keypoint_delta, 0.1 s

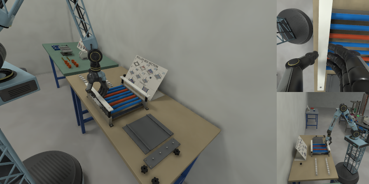R -228 529 764, 0 100 0, 77 0 63, 24, tips 0 -25 175, 30 22 178, 0 22 178, -30 22 178. Base. Camera 1519, 6 53 84, 99 -10 0

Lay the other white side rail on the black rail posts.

R500505500511500510488500491t500516494i500490497m500491497r500490497 B500500500
